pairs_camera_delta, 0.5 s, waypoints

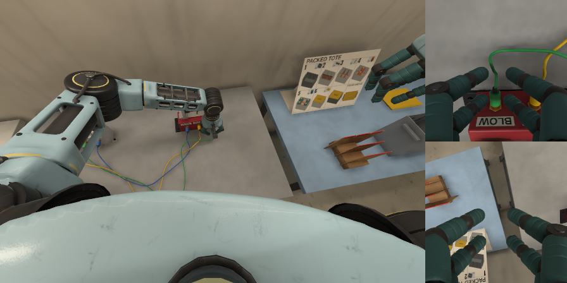R 383 -111 317, 0 43 90, -100 -7 3, 24, tips 19 -20 131, 19 20 131, -19 20 131, -19 -20 131. L -3 -57 681, -1 34 94, -99 12 -6, 18, tips 19 18 131, 19 -16 131, -19 -17 131, -19 17 130. Base. Camera 1508, 0 -43 -90

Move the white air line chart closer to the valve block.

R: position x=+0 y=-1 z=+1 grip=+1 thumb thumb_x=+0 thumb_y=+1 thumb_z=-1 index index_x=+0 index_y=+0 index_z=+0 middle middle_x=+0 middle_y=+0 middle_z=+0 ring ring_x=+0 ring_y=+0 ring_z=+0 | L: position x=-48 y=-34 z=-100 rotation rx=-1.8 ry=-6.3 rz=-4.8 grip=+7 thumb thumb_x=+0 thumb_y=+2 thumb_z=+0 index index_x=+0 index_y=-5 index_z=+0 middle middle_x=+0 middle_y=-3 middle_z=+0 ring ring_x=+0 ring_y=+4 ring_z=+1 | base forward=+0 left=+0 turn_left=+0.0
